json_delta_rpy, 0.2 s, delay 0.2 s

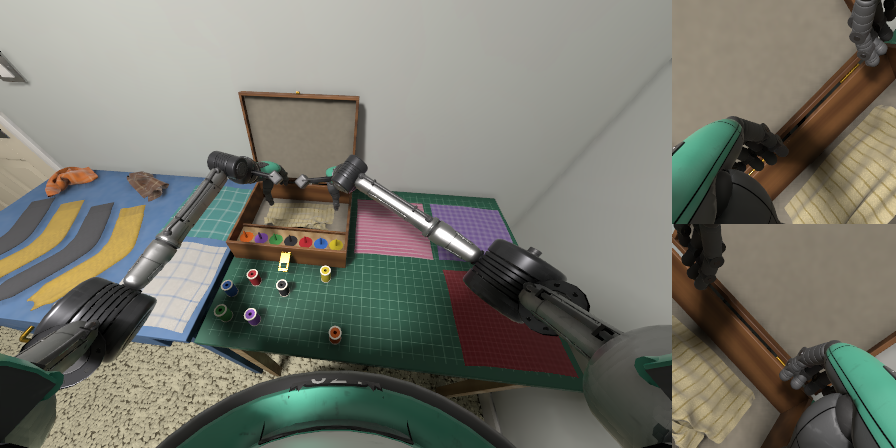R 605 7 138, 14 2 -99, 98 17 14, 71, tips 15 4 125, 21 90 126, 4 90 126, -13 90 122, -28 92 108. L 624 183 139, 12 -3 -99, -94 33 -13, 71, tips 15 -4 125, 21 -90 126, 4 -90 126, -12 -91 122, -28 -92 108. Base. Head 0 48. Camera 92 0 611, 65 0 -76, 0 -100 0

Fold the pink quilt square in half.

{"right": {"position": {"x": -1.6, "y": -28.2, "z": 6.8}, "rotation": {"roll": 0.0, "pitch": 0.6, "yaw": -0.1}, "grip": 0.88}, "left": {"position": {"x": -2.9, "y": -28.2, "z": 6.1}, "rotation": {"roll": 0.0, "pitch": 1.0, "yaw": 0.0}, "grip": 0.88}}
